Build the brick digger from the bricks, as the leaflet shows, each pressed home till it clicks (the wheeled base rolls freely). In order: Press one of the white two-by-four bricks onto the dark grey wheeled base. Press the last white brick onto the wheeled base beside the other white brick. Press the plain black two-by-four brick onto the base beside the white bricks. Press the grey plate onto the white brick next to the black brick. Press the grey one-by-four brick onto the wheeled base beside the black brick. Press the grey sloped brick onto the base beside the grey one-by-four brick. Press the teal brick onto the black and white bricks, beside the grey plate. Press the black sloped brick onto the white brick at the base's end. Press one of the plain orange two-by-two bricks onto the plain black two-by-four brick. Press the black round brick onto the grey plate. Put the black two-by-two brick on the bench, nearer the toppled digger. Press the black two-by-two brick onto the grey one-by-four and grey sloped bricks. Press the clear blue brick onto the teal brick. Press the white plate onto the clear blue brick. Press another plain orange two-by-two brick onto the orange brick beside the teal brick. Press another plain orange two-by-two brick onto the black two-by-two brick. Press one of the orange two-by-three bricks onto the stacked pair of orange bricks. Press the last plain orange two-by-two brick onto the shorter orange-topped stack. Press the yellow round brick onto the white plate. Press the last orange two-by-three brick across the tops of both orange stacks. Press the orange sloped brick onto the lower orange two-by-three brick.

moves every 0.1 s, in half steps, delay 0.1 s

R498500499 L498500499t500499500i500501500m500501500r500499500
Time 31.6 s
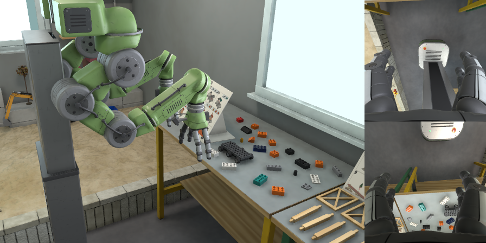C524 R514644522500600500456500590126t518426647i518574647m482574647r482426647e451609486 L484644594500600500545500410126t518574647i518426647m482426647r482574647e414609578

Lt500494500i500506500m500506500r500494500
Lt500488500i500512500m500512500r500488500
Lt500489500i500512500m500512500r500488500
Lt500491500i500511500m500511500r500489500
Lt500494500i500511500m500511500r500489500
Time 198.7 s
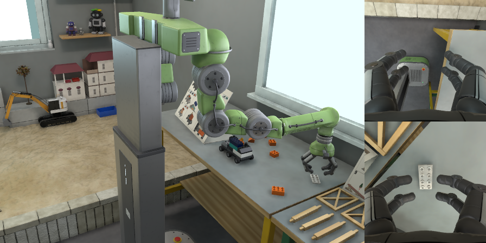C524 R647689555500600500401500517037t518471632i518525629m482525629r482475629e571627540 L443683711500600500586500551072t518544647i518456646m482457647r482543647e468636640

hold
Rr500497500
R498500499m500501500
R497500501
hold
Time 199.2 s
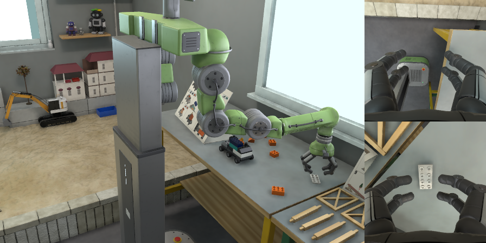C524 R647689555500600500402500517044t518470631i518530631m482530631r482470631e571627540 L443684711500600500586500551072t518544647i518456646m482457647r482543647e468636640

R498498499
hold
hold
R499514497
R499528497
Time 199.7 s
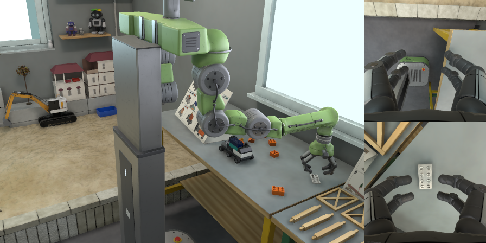C524 R647689555500600500402500517044t518470630i518530631m482530631r482470631e571627540 L443684711500600500586500551072t518544647i518456646m482457647r482543647e468636640

R498534499
R500532500
R498528499
R499520497
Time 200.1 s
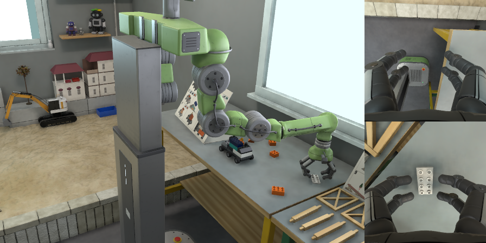C524 R647695555500600500402500517044t518470630i518530631m482530631r482470631e571629540 L443684711500600500586500551072t518544647i518456646m482457647r482543647e468636640

R499514497
R498510499
R498506499
hold
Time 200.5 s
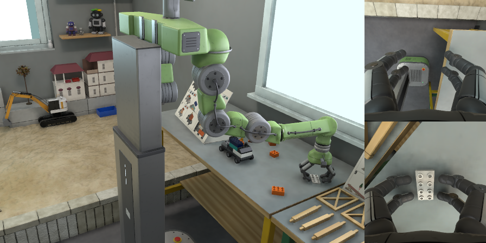C524 R647699555500600500402500517044t518470630i518530631m482530631r482470631e571631540 L443684711500600500586500551072t518544647i518456646m482457647r482543647e468636640

hold
Rt500504500i500497500m500497500r500503500
Rt500509500i500492500m500492500r500508500
Rt500507500i500494500m500494500r500506500
Rt500501500i500496499m500496499r500504499
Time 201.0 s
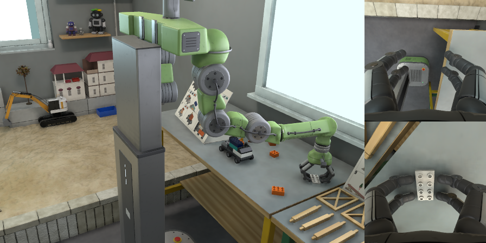C524 R647699555500600500402500517034t518476631i518526631m482526631r482474631e571631540 L443684711500600500586500551072t518544647i518456646m482457647r482543647e468636640

Rt500503498i500492497m500493497r500507497
Rt500507496i500488494m500488494r500512494
Ri500489495m500488495r500512495
Rt500506498i500492497m500491497r500509497
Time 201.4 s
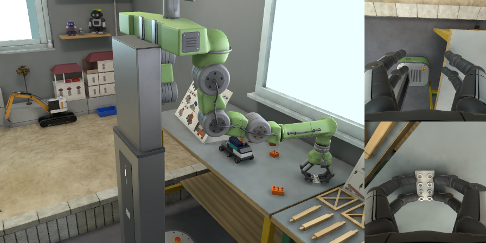C524 R647699555500600500402500517026t518479629i518521629m482521629r482479629e571631540 L443684711500600500586500551072t518544647i518456646m482457647r482543647e468636640

Rt500506498i500491497
Rt500507497i500490496m500490496r500510496
Ri500489496m500489496
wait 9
R492488512500494500500
R481472528500486500500
R459458549501480498500
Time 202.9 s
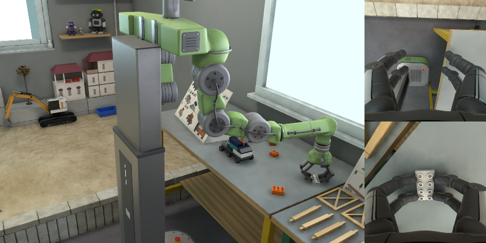C524 R646698556500600500401500516026t518479630i518521630m482521630r482479629e571631541 L443684711500600500586500551072t518544647i518456646m482457647r482543647e468636640

R434454563500476500500
R414452570500476500500
R404452572502476501500
R401456570501478503500e435486507 Le500502500
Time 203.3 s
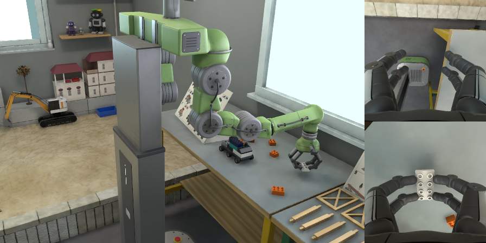C524 R634689569501600500400501500025t518479630i518521630m482521630r482479629e561630543 L443684711500600500586500551072t518544647i518456646m482457647r482543647e468636640

R398460567501480503500
R394460565501480503500e441500501
R392462561501480503500e448512500
R391462558499480502500e454508498
